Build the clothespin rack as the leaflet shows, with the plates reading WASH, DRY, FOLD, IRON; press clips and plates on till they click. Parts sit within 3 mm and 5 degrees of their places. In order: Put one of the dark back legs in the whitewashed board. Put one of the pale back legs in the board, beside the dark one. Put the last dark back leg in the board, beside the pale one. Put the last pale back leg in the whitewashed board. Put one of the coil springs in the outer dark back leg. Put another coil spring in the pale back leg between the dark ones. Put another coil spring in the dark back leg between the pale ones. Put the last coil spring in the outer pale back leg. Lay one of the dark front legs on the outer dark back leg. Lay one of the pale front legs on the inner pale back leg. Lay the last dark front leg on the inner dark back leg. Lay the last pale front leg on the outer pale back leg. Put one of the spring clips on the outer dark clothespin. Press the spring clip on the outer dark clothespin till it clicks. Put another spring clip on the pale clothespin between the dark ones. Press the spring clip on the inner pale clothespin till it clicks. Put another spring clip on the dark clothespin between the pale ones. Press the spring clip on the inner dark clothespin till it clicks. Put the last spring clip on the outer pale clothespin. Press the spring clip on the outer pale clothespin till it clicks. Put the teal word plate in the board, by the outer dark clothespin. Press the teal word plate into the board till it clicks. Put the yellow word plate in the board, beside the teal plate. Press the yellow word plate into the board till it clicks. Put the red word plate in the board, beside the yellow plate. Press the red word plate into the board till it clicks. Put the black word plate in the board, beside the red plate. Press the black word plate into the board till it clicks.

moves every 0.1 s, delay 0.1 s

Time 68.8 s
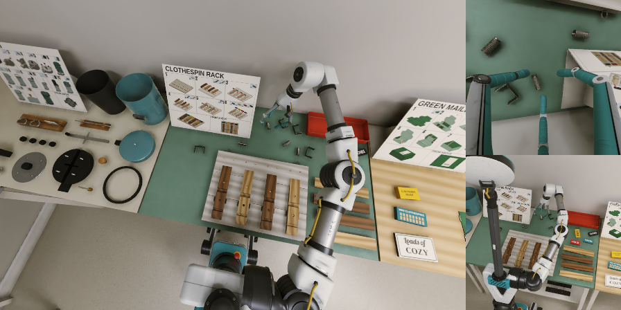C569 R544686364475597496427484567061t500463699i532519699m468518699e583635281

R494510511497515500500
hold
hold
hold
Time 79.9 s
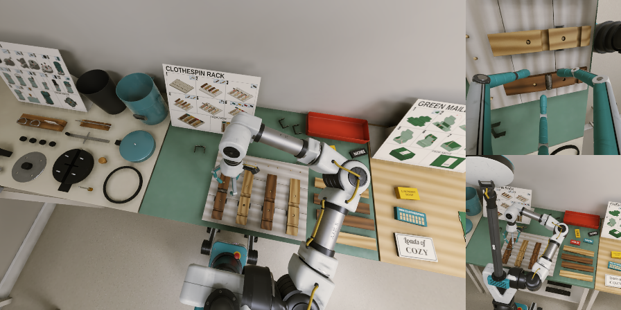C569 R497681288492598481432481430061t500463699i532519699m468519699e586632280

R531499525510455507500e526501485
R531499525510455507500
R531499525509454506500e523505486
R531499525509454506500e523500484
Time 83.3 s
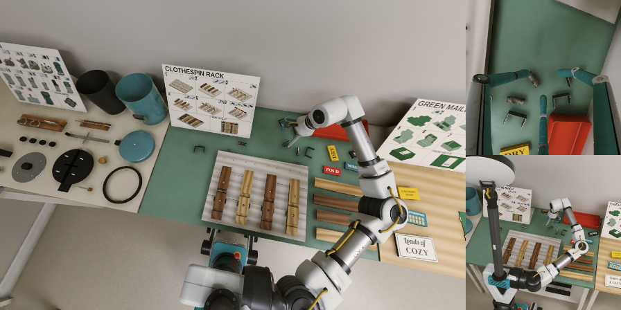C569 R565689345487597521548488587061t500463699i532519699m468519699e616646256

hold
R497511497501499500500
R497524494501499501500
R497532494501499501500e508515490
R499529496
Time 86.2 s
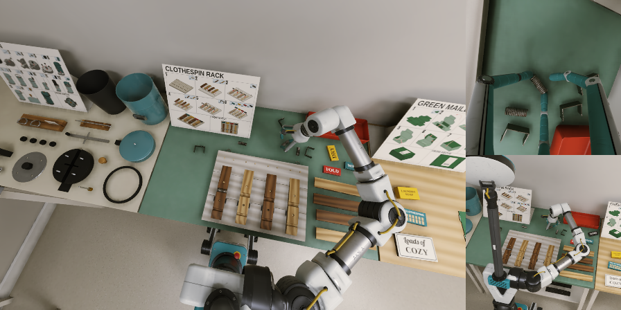C569 R564699344485597522547487587041t500470699i518510698m475517699e618649254

R472457466499511499500
R458470449499517499500
R449482439499521499500
R445493433499523499500
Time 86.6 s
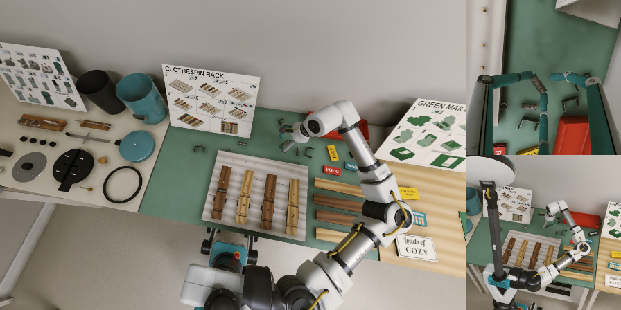C569 R558687336488597523555487583041t500470699i518510698m474516699e618645253

R444497431499523500500e496489504
R444499430499523500500
R444499430499523500500
R444499430499524500500
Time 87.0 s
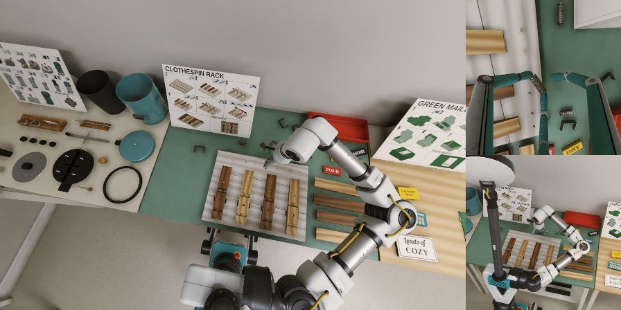C569 R541685315495597525574487566041t500470699i518510698m474516699e617641254

R444499431500524501500e468477529
R446500434500523501500e464466528
R452502440500521501500e461462525
R463507453500516500500
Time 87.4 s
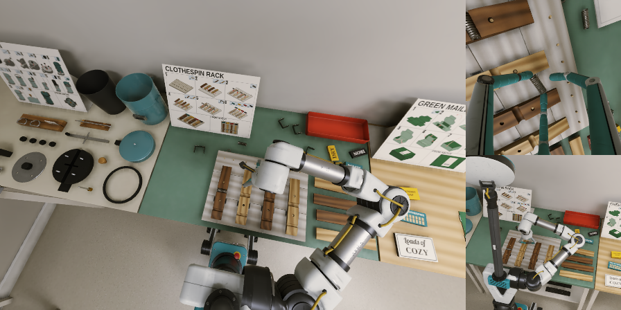C569 R523685293501597526589487544041t500470699i518510698m474516699e607633264

R474511467500511500500
R486510482
R493506491499503501500
hold
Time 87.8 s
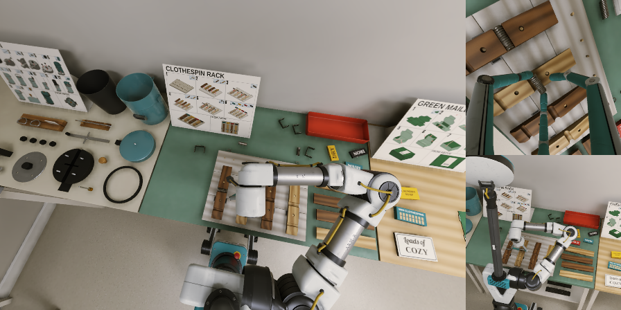C569 R514689281506596526594486530041t500470699i518510698m474516699e597625271

hold
hold
hold
hold
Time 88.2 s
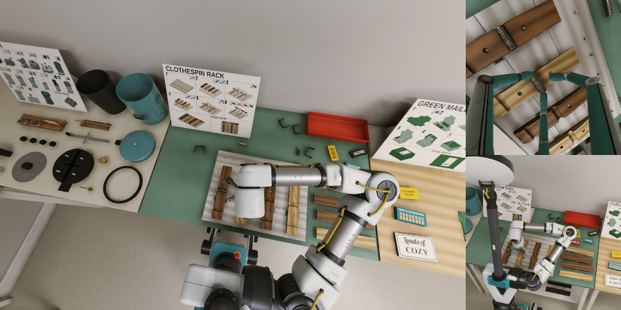C569 R513689280505597525595487530041t500470699i518510698m474516699e597626271

R498501500
R497504500
R497505500
R498506500
R499506499
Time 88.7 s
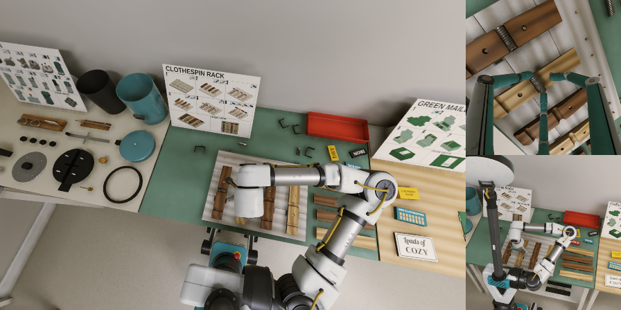C569 R513691280505597525595487530041t500470699i518510698m474516699e597626272

R499506499
R499506499
R498506499
R498506499m505490498
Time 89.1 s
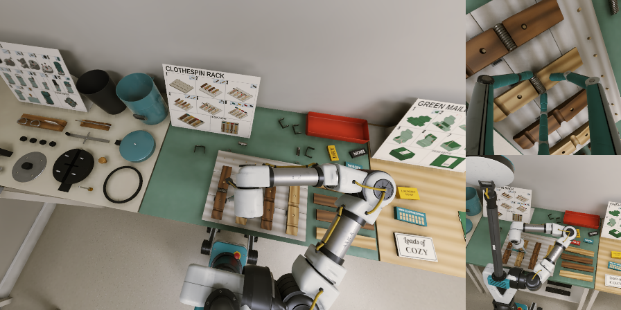C569 R513693280505597525595487530041t500470699i518510698m474516699e597628272

R499505499
hold
R499499499
R499498500
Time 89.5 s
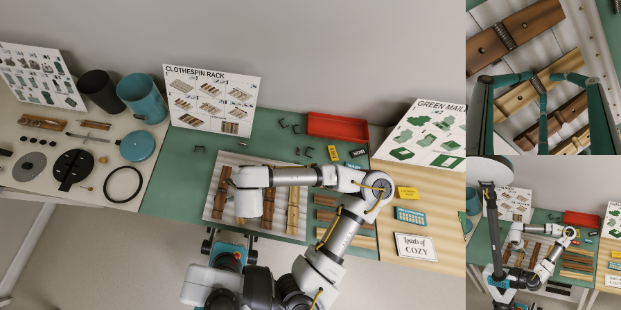C569 R513694280505597525595487530041t500470699i518510698m473515699e597629273

hold
hold
hold
Rm507492498
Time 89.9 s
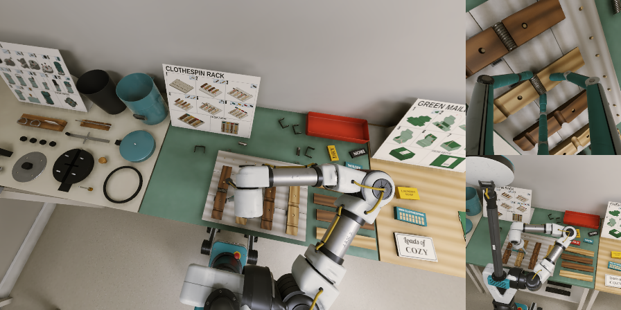C569 R513694280505597525595487530042t500470699i518510698m473515699e597629272

Rt500504499m505495499
Rt500501500m501499500
Rt500499500i501500500m499500500
Rt500499500i502501500m499500500
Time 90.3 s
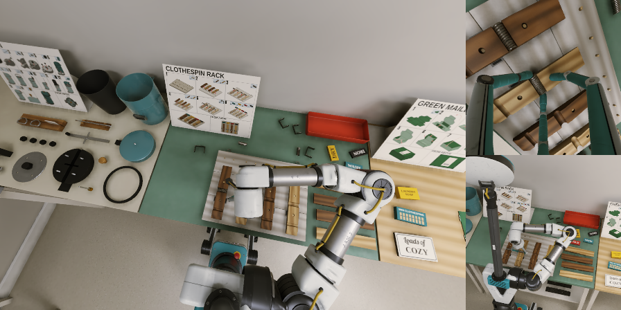C569 R513694280505597525595487530043t500469699i518510698m472516700e597629272

Rt500498500m498501500
Rt500498500i503502500m498501500
Rt500494500i509505501m495503500
Rt500495500i511507501m496502500
Rt500498500i509506501m498501500
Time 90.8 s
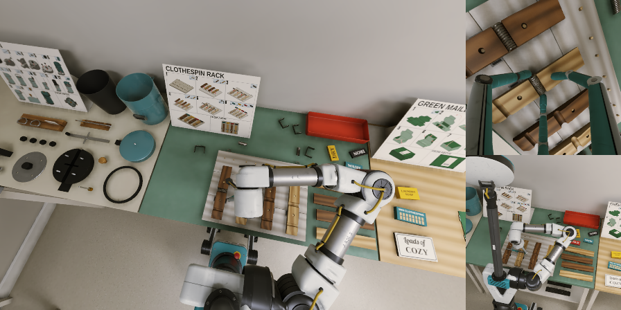C569 R513694280505597525595487530051t500465699i522513698m469517700e597629272

Ri505503501
hold
hold
R502487501500504501500
R506476505500509503500t500499500
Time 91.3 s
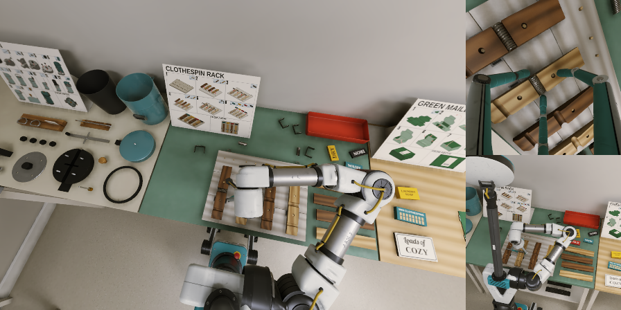C569 R513694280505597525595487530061t500463699i532518699m467518700e597629272

R516473513500519507500
R525480520499529511500
R533489526498537513500
R537494529497541514500
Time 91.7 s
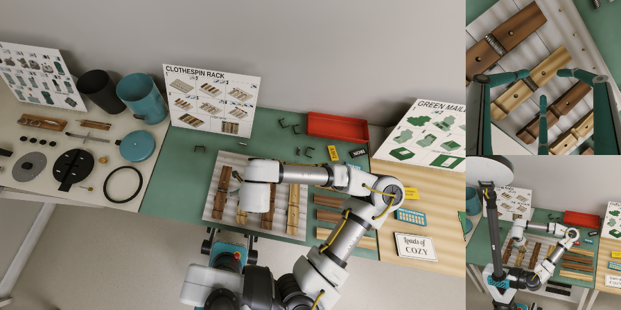C569 R517687284503597525599494513062t500462699i532518699m467518700e603627267

R538497530497543514500e538516465
R538498531496544514500e535515465
R538499531496544514500
R538499531495544513500
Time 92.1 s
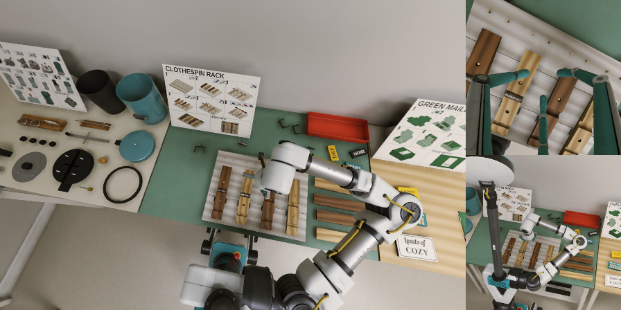C569 R529686293498598521594509467062t500462699i532518699m467518700e614632256

R537499530495544513500
R537499530494544512500
R538499530493544512500
R538499530493544512500
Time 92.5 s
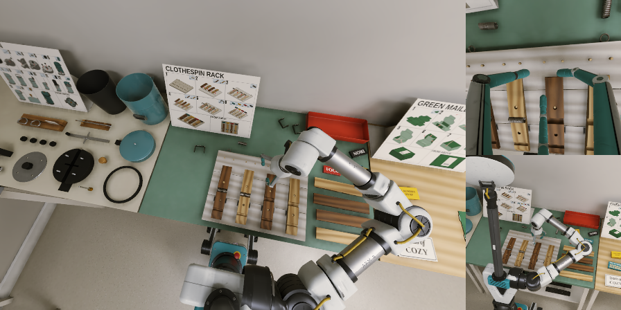C569 R541686303492598517564518426062t500462699i532518699m467518700e621637248

R538499531492544511500e510506485
R538499530491544511500
R538499531490544510500
R538499530490543510500
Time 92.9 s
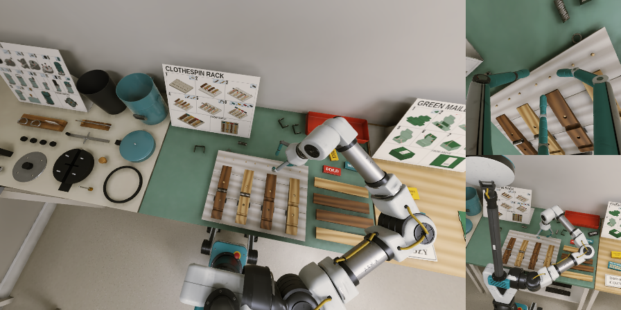C569 R553686313486598513519516403062t500462699i532518699m467518700e624639244

R538499531490543509500
R537499530489543509500
R536499529488542508500
R533502527488539507500
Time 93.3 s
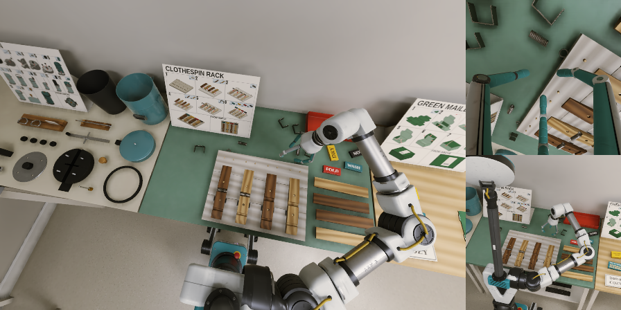C569 R566686323480598509469503405062t500462699i532518699m467518700e624640243

R528507522490532505500
R521511516493524504500
R512509509496515502500
hold
